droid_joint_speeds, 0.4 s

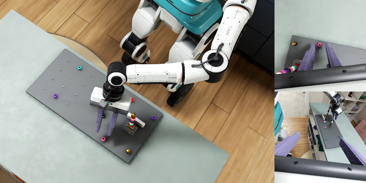R joints 80 90 -47 103 -36 88 -54, 365 -299 387, 21 79 -57, 98 -18 10, 128. L joints 89 23 -97 69 -114 76 80, 665 202 82, 39 21 -90, 49 -87 0, 33. Torso joints 356. Camera 961 460 1344, -35 -20 -91, -69 72 11

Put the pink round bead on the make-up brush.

[0.00, 0.00, 0.00, 0.00, 0.00, 0.00, 0.00, 0.00, -0.12, -0.13, -0.01, -0.35, -0.01, -0.09, -0.02, 0.77, 0.000]
